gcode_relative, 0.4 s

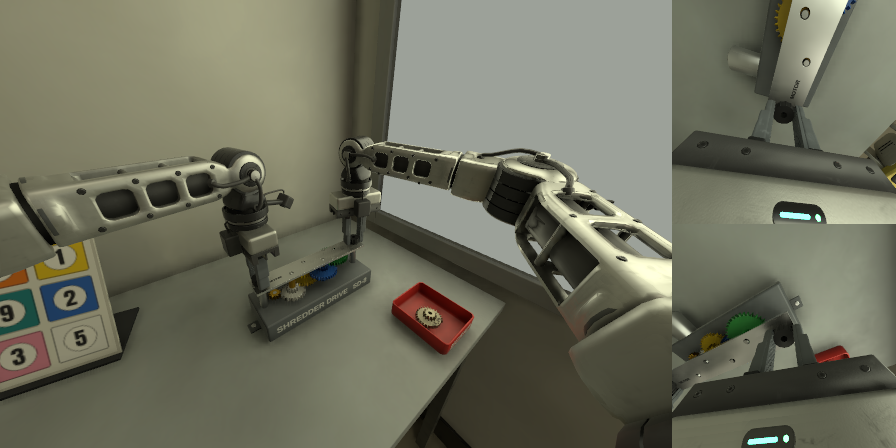R 537 -292 120, 0 0 -100, -5 -100 0, 25. L 488 -54 120, 1 1 -100, -97 -26 -1, 26. Base. Camera 122 -40 414, 79 -39 -47, -44 -90 0

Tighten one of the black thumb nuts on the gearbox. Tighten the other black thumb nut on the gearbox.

T1 G91 G1 X0.0 Y-0.3 Z-0.1 A0.0 B0.0 C-51.0 S0.0
T2 G91 G1 X-0.3 Y-0.2 Z-0.1 A0.0 B0.4 C-46.7 S0.0
